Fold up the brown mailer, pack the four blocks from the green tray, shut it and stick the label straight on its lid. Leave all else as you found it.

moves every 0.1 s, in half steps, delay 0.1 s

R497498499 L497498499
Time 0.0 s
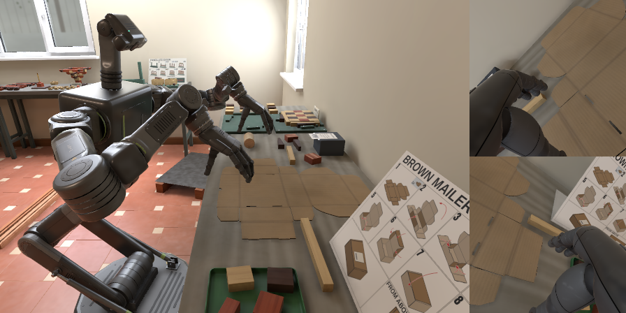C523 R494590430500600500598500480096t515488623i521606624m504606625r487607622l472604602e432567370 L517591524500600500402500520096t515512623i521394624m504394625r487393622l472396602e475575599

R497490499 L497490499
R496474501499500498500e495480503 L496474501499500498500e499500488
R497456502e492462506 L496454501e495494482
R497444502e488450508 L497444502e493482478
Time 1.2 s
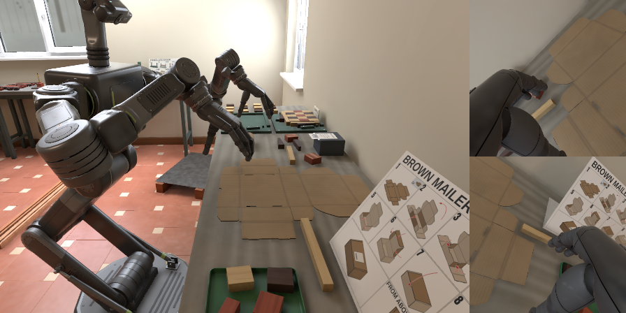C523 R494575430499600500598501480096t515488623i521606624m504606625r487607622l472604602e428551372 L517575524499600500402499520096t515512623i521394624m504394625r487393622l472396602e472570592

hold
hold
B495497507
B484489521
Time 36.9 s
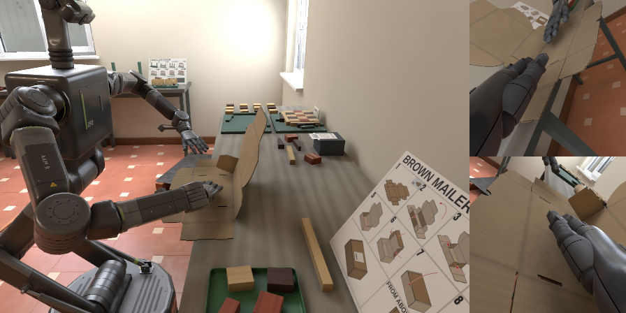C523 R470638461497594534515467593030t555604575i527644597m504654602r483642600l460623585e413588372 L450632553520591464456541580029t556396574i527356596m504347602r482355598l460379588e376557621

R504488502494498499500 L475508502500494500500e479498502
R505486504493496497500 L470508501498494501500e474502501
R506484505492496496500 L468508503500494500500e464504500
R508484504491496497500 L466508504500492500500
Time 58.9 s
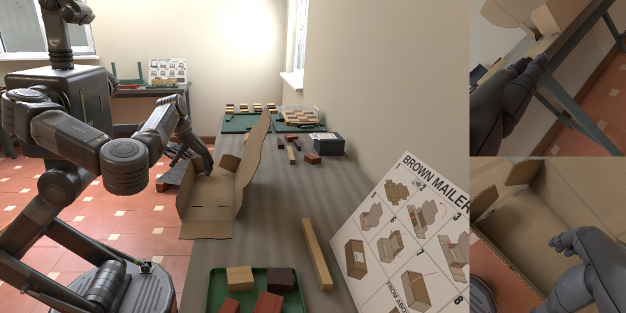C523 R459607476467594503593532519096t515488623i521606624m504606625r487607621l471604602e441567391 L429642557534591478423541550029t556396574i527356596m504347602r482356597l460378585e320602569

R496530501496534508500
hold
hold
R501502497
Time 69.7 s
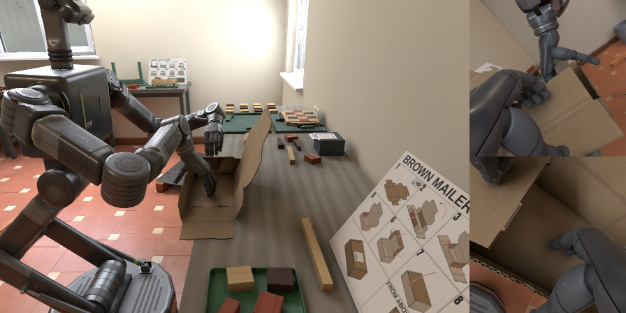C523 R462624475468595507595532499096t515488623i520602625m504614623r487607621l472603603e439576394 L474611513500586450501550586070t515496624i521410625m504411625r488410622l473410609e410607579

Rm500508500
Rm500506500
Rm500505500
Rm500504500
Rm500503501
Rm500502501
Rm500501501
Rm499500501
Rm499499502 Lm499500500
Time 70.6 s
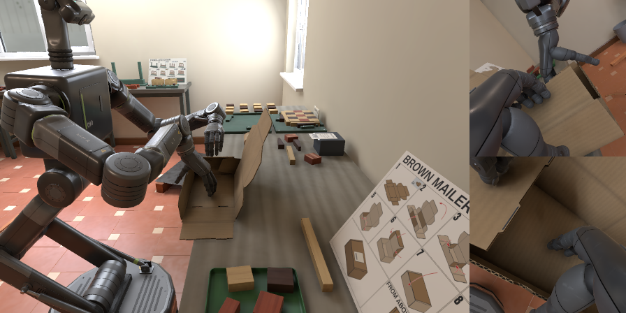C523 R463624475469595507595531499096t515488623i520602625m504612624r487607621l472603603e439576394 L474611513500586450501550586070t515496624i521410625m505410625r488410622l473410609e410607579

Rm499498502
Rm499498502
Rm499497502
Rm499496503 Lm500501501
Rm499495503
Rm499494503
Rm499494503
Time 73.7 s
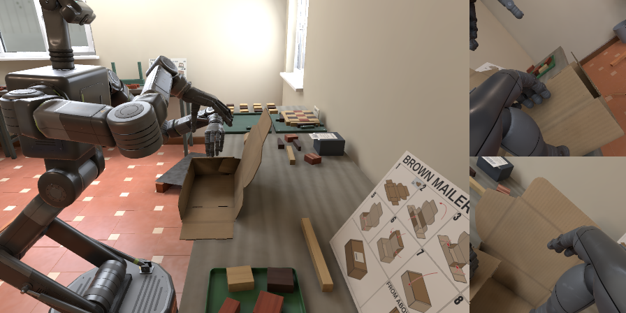C523 R482570481519598505597481512096t515488623i520602625m504606626r487607621l472603603e447547399 L475611513500586450501550586070t515496624i521410625m504410625r488410622l473410609e410607579

R584448520502494474500e505476514
R593468512500496483500
R600490502500498490500 Lm500502501
R600508497
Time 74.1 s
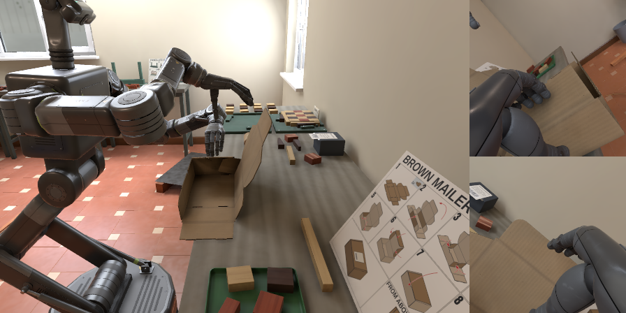C523 R500559486535593506592464515096t515488623i520602625m504606626r487607621l473603603e449542402 L475611513500586450501550586070t515496624i521410625m504410625r488410622l473410609e410607579

R586534495
R563560496
R525584498e499542498
R489590498
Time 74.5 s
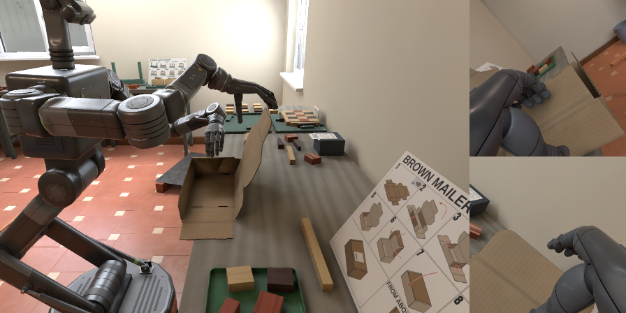C523 R518565486537593506591463516096t515488623i520602625m504606626r487607621l473603603e450547406 L475611513500586449501551586070t515496624i521410625m504410626r488410622l473410609e410607579

R456550499 Lm500502500
R434506499i501500500
R422494500i501494503
R420490499i501492503e497488488
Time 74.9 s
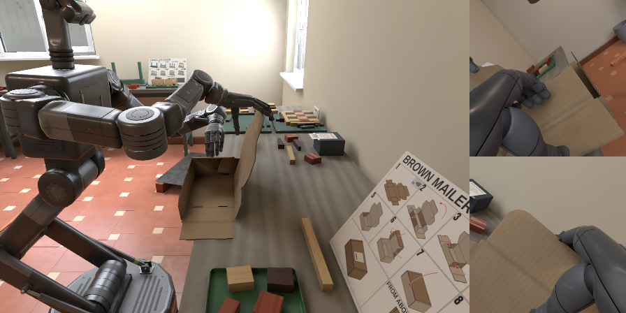C523 R512572486539592507591460515096t515488623i520612622m504606626r487607621l473603603e449552403 L475611513500586450501550586070t515496624i521410625m504411626r488410622l473410609e410607579

R422490500i501492503e498486494
R421488501i501492503e498486494
R418488500 Lm500501499
R418488500
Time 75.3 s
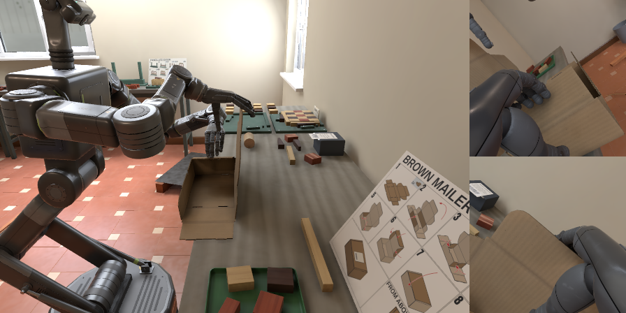C523 R497569486538592507591461515096t515488623i521606624m504606626r487607621l473603603e448549401 L475611513499586450501550586070t515496624i521410625m504411626r488410622l473410609e410607579

R418490500i500498501
R425492500
R460496498i499500500
R499498498i499501499 Lm499501501
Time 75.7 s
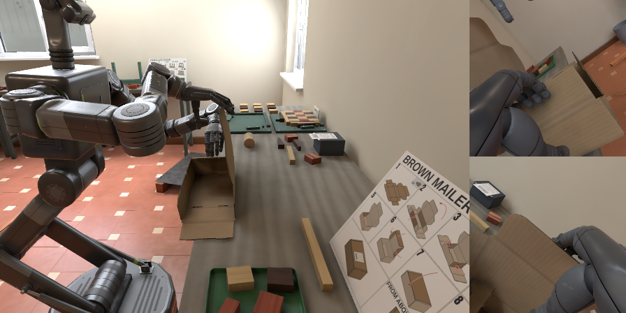C523 R481567486538592507591462515096t515488623i522602625m504606626r487607621l473603603e448549402 L475611513500586450501550586070t515496624i521410625m505411624r488410622l473410609e410607579

R522498497i500502499e499494498
R525498498i500503499e499494496
Ri500505498
Ri500506498
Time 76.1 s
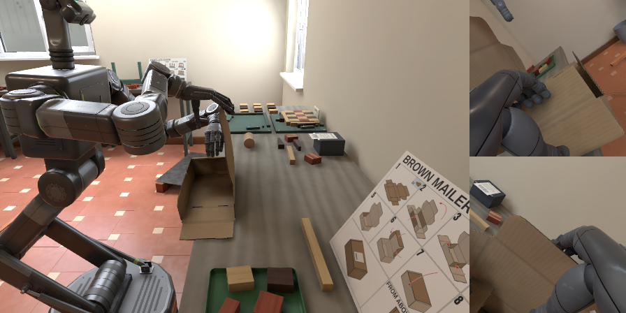C523 R483567486537593506591462516096t515488623i521601626m504606626r487607621l473603603e448548401 L475611513500586450501550586070t515496624i521410625m504411625r488410622l473410609e410607579

Ri500505498
hold
R499500498i500501499
hold
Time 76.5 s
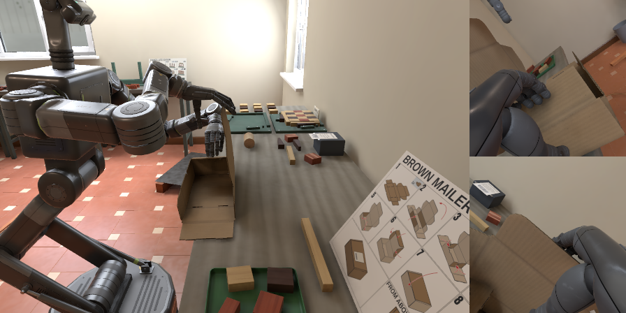C523 R483567486537593506591462516096t515488623i521605624m504606626r487607621l473603603e448548401 L475611513500586450501550586070t515496624i521410625m503411625r488410622l473410609e410607579

hold
R496498498
Ri500504498 Lm501501500
Ri500505498
Ri501506498
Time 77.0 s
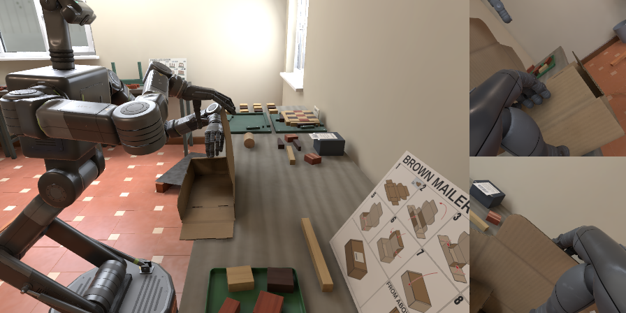C523 R483567486537593506591462516096t515488623i521603625m504606626r487607621l473603603e448548401 L475611513500586450501550586070t515496624i521410625m503411625r488410622l473410609e410607579

hold
Ri501505498
Ri500499500
L497508495497500499500t500495500i500506500m500505500r500504500l500504500
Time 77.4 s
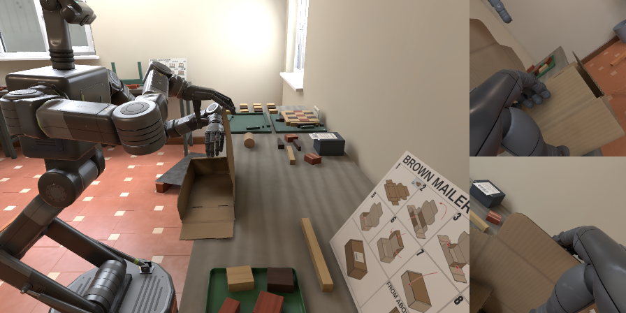C523 R483567486537593506591462516096t515488623i522608623m504606626r487607621l473603603e448548401 L475611513500586450501550586070t515496624i521410625m504411625r488410622l473410609e410607579

L493530483486500500500t500489500i500512500m500510500r500510500l500509500
L490542475483500500500t500488500i500514500m500512500r500512500l500510500
L491534477496500501500t500488500i500513500m500512500r500512500
L496520483513500501500t500490500i500498500m500498500r500512500l499508499
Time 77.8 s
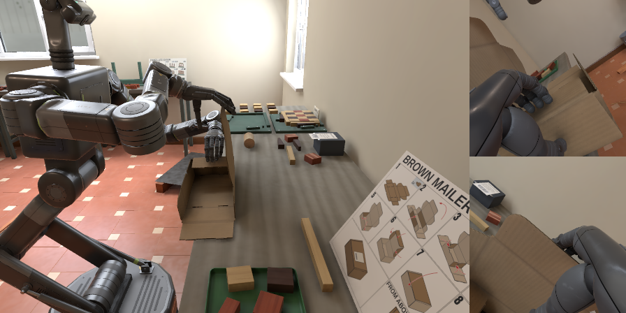C523 R483567486537593506591462516096t515488623i521603625m504606626r487607621l473603603e448548401 L474616510500582442501558582049t515485624i521422625m504420625r488420622l473421610e407611576

Ri500505498 L497516488519500499500t500498500i500501500m500499500r500504500l499503500
Ri500506498 L499518491523500499500t500499500i500503500m500501500
L496522491529500500500t500497499i500509499m500505499r500501499l500501500
Ri500505498 L497522492536500500500t500496499
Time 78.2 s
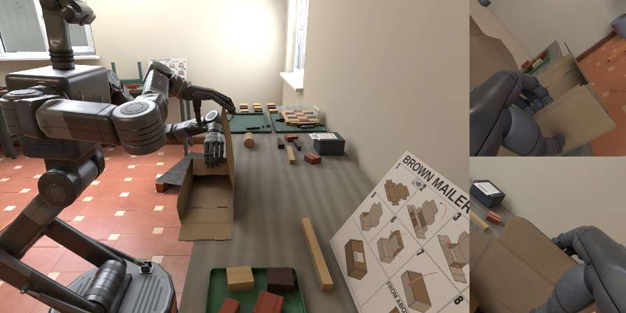C523 R483567486537593506591462516096t515488623i521606624m504606626r487607621l473603603e448548401 L474620509500589454501546589044t515481624i521424625m504421625r487425622l472424609e408610576

Ri499500500 L498522494542504501500t500495499i500506500m500503500r500501500l500503500
Ri500498501 L497520495545506498500m500502500
L497516495544508497500t500495500i500504500m500503500l500503500
L496512498539508497500t500494499i500505499m500503500r500501500
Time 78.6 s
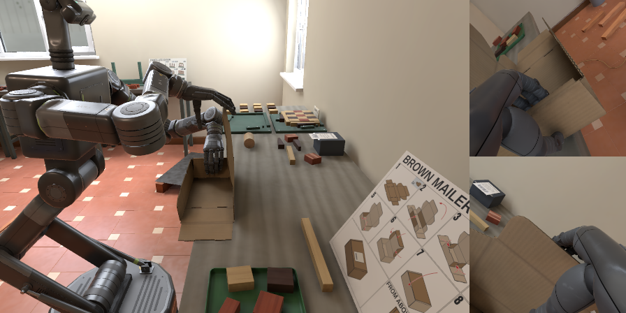C523 R483567486537593506591462516096t515488623i521607624m504606626r487607621l473603603e448548401 L474625509499598482504518598036t515477623i521428625m504425625r487427622l472427609e414606577

L497508499537508497500t500493499i500506499m500504500l501503500
Ri500499500 L496506501529508497500t501493499i500507499m500504500r500502500
L496504501519508496500t501493499i500506499l500502500
Ri500499500 L496502501511508498500t501492498i500506499m500503499r500502500l500503500
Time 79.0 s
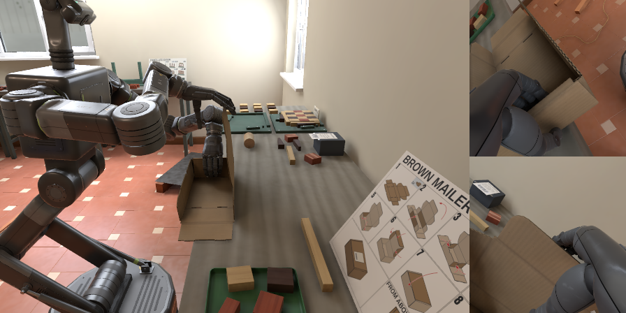C523 R483567486537593506591462516096t515488623i521606624m504606626r487607621l473603603e448548401 L473627509500600504509496600026t515472623i521433624m504429625r487428622l473430609e421602575

Ri500501500 L497500499507508500500t500491498i500506499m500504499r500502500l500503500
L497500499t500491498i500507499
L497500499503504501500t500490498m500503500r500502500l500502500
Lt500493498i500506499l500502500
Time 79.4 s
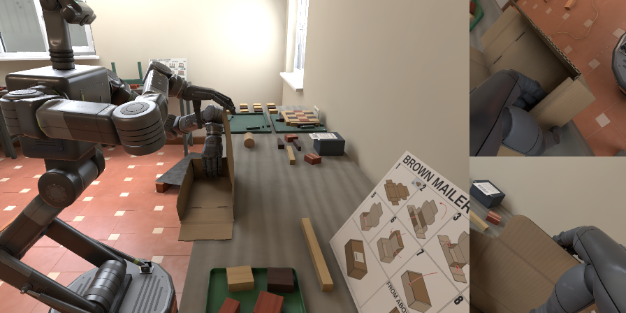C523 R483567486537593507591462516096t515488623i521607624m504606626r487607621l473603603e448548401 L473627510501599510514490599020t516470623i521435624m504434624r487430622l472434609e423600574

Ri500498501 Lt500497500i500504500m500500501
Lt499500500i500503500m500499501r500501500
Li500504499
L497502502t501486496i500510497m500502499r500502499
L497502507t501480493i500512496m500504498r500503499
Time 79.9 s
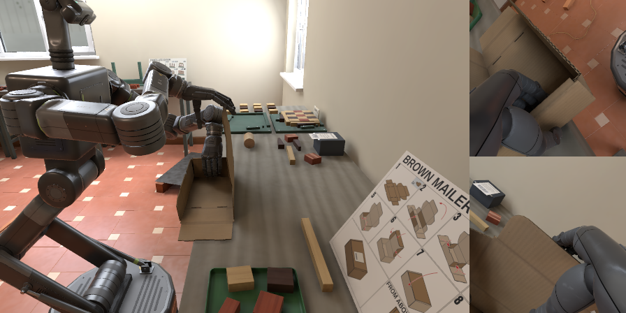C523 R483567486537593507591462516096t515488623i521606624m504606626r487607621l473603603e448548401 L473627510501599511515489598021t515471623i521436625m504434625r487432621l472435609e424600574

Lt502479493i500513496m500505498l500502500
Li499515495m500504499
L498498501491500501500t502482493i499516495m500504499r500501500
L501496504482500502500t503482493i499515495m500505499r500501500l500502500
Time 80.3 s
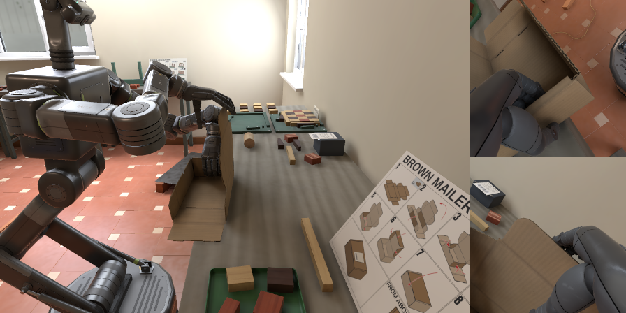C523 R483567486537593506591462516096t515488623i521605624m504606626r487607621l473603603e448548401 L473627511501599510515490598009t515463621i521439624m504438623r487435621l472437609e423600575

L500496507478500503500i499514495r500502500l500502500
Ri500501500 L500496507477500501500t503484494i499516494m501504499l500502500
L500496507475500502500t503483494i499517494m501505499r500502500l500502500
L500496507476500504500t504481492i500518493m500506498r500502500l500502500
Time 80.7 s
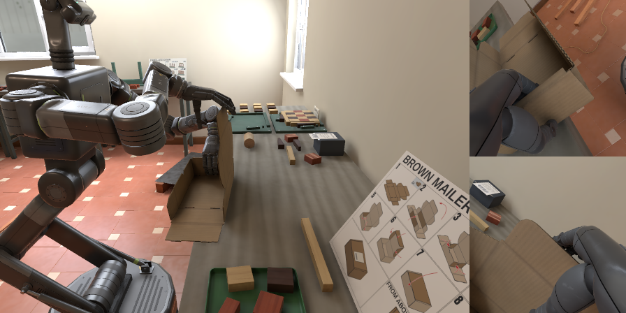C523 R483567486537593506591462516096t515488623i521606624m504606626r487607621l473603603e448548401 L473627512499600494515506599004t515460621i520441624m504440623r488436621l472439609e419602577

L499496506476500504500t504480491i500520492m500507497l500502500
L499496506478500503500t504479491i499521491m500509497r500502500l501503499
L501496504485500503500t504478490i498522491r500502500
Lt504476489i499523490m501509496r500502500
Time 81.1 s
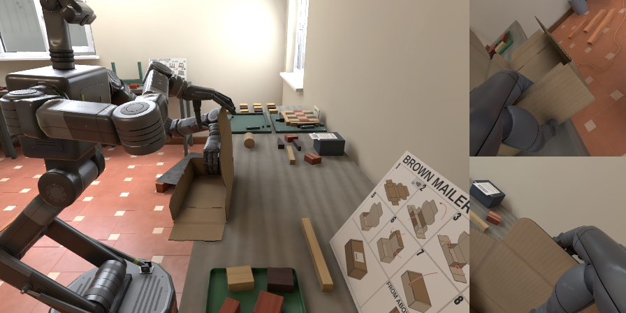C523 R483567486537593506591462516096t515488623i521605624m504606626r487607621l473603603e448548401 L473627512497597478514522596003t515460621i518441625m504442624r488439621l472441609e416604578

L499496498497500499500t505474488i504523490r500503499l500501500
Lt505473487i503523489m501509495
hold
Lt504471486i499524488m500510495r500502500l499502500
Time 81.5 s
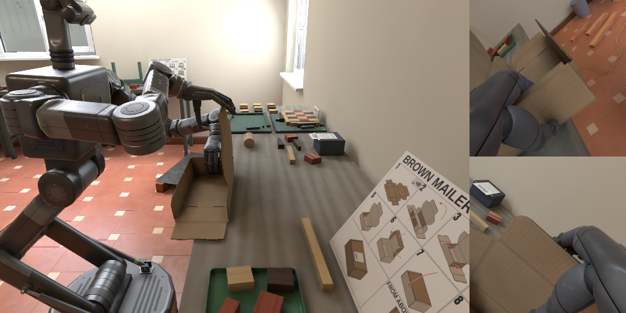C523 R483567486537593506591462516096t515488623i521605624m504606626r487607621l473603603e448548401 L473627512497597476514524596003t516460622i520442625m505442624r488441620l473441609e415605578

Ri500502499 Lt503470485
L494498499
Lt502469483i497525487m500511494r501503499l500503499
hold
